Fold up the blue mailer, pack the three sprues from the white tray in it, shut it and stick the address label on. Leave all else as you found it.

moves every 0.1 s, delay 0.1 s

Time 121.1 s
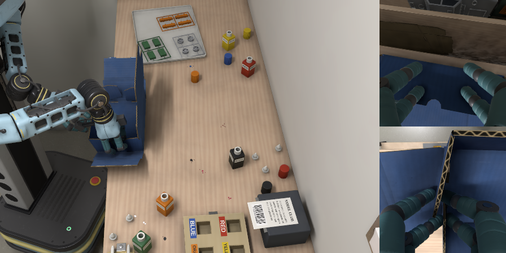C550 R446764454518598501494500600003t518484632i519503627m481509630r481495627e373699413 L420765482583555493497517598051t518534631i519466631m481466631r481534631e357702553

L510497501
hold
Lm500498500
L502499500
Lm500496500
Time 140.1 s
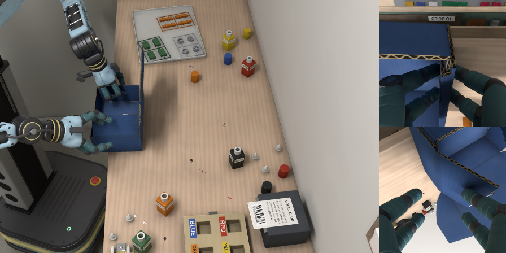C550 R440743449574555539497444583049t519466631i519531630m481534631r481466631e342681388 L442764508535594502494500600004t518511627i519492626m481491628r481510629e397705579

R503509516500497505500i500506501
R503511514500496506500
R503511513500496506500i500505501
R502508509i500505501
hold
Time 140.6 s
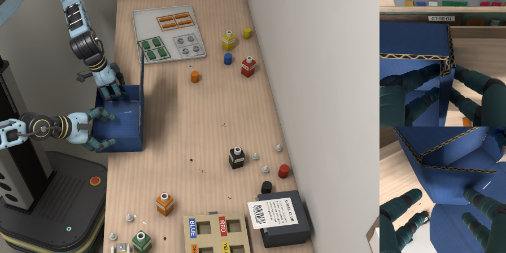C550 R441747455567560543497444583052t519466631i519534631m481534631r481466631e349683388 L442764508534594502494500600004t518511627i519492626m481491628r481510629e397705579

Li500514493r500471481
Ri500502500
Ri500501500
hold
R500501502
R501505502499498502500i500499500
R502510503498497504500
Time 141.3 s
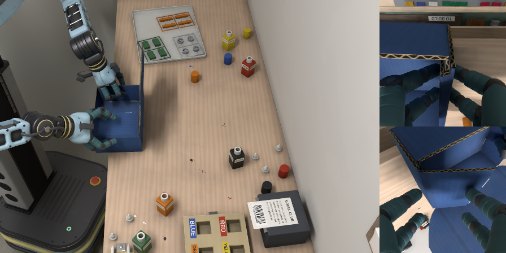C550 R441748456566561544497444583054t519466631i519536631m481534631r481466631e351683388 L442764508534594502494500600004t518511627i519492626m481491628r481510629e397705579

R503514505496495507500
R503515506493495509500i500498500
R503513507490495510500i500497500
R503510507486495510500i500496500
R502507508483495509500
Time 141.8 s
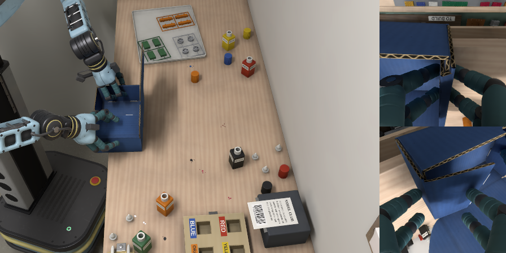C550 R442753458557569544498448586054t519466631i519537631m481534631r481466631e359682388 L442764508534594502494500600004t518511627i519492626m481491628r481510629e397705579

R502505507481496509500i500496499
R501505507481497508500
R501505507482497508500i500497500
R501509506483497508500t499500501
R502513505485498509500
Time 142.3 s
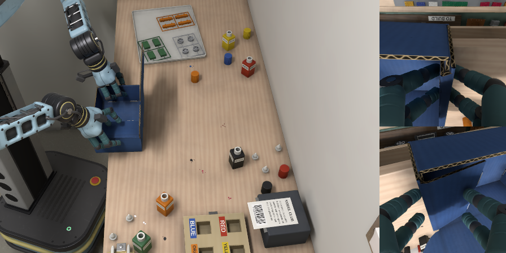C550 R442756459547583530497467594051t519466631i519533631m481534631r481466631e368683392 L442764508534594502494500600004t518511627i519492626m481491628r481510629e397705579

R502516505486498509500
R502516504487498509500
R501512503490499506500
R500507502i500500501
hold
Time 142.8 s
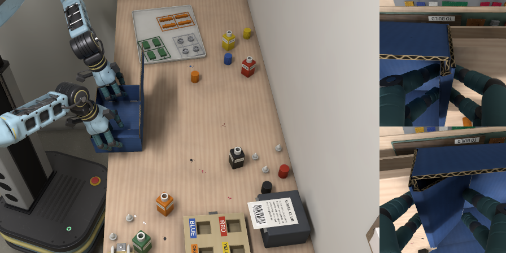C550 R443761461535593513497487599051t518465632i519533631m481534631r481466631e377686398 L442764508534594502494501600004t518511627i519492626m481491628r481510629e397705579

Rt500501499
Ri500500499
Rt501501499i500500499
Rt501500500i500499499m500495500r500505500
R500501500498500500500i500499500
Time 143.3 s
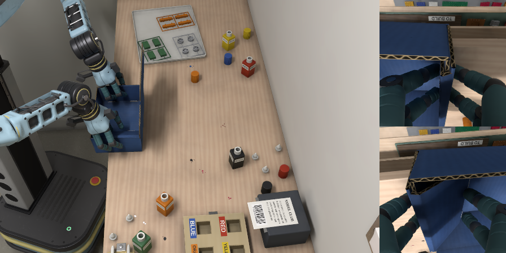C550 R443762461534593511497490599052t518466631i519534631m481534631r481466631e378687399 L442764508534594502494501600004t518511627i519492626m481491628r481510629e397705579

R500501499497500500500m500495500
R500502498495500500500i500500501m500495500r500499500
R500502498495500500500m500495500
R500502497494500500500m500495500 Lr500471480
R500501497494500500500m500495500
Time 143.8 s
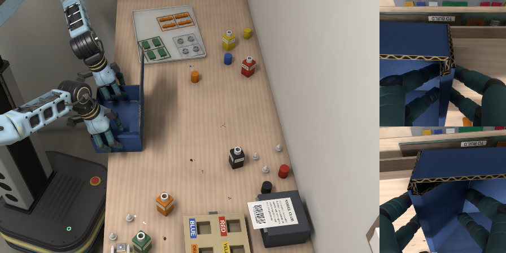C550 R443763460534594507497494600053t519465631i519535631m481528631r481468631e379687400 L442764508534594502494501600004t518511627i519492626m481491628r481510629e397705579

R500501497494500500500m500495500
R500502497495500500500i500500499m500495500
R500502497495500500500t500505499i500492498m500492498r500508499
R500502496496500500500t500506499i500490498m500491497r500509498
R499501497t500506500i500490499r500509499
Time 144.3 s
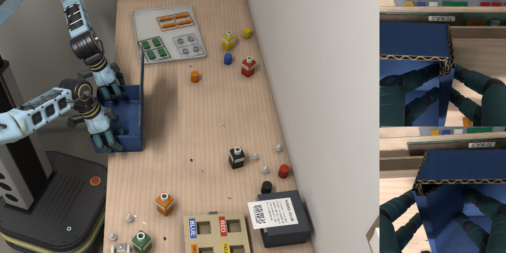C550 R443763459534594500497501600052t519466631i519535631m481523631r481468631e380687401 L442764508534594502494501600004t518511627i519492626m481491628r481510629e397705579

R499500496t500505500i500492499m500491498r500507499
R499500496t500505500i500493500m500492499r500506500
R500499496501501500500t500505499i500493499m500492498r500506499 Lt501490496i499513494
R500499496502501500500t500504499i500493499m500491498r500505499
R500499497504500500500r500504499
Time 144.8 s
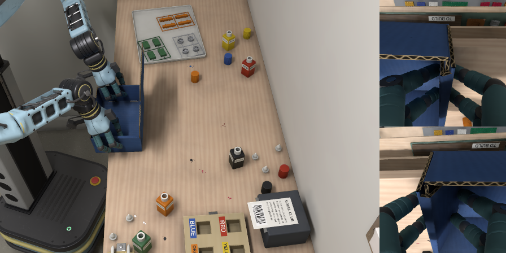C550 R443764458534594498497503600034t519475630i519525630m481517630r481479630e380687401 L442764508534594501494501600004t518511627i519491626m481491628r481510629e397705579

R499499497504500500500t500502500
R499499497505500500500t500504500i500494499m500490498r500506499 L499503501
R500498497505500499500t500505500i500493499m500489497r500507499
R500498497505500499500t500506499i500492498m500487496r500509498
R500498497505500500500t500506499i500491498m500485495r500510498
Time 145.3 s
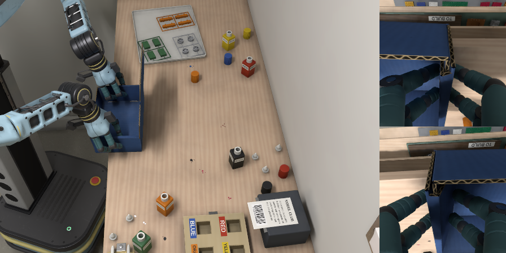C550 R443763457534594504497497600022t519480630i519519629m481514630r481483629e379686399 L442764508534594501494501600004t519511627i519491626m481491628r481510629e397705579

R500498497505500500500t500506498i500491497m500484494r500511496
R500498497505500500500t500506498i500491497m500483493r500512496
R500498497505501500500i500490497m500481492r500512496
R500498497505501500500t500506498i500490496m500480491r500513495
R499498497505500500500i500490496m500480490
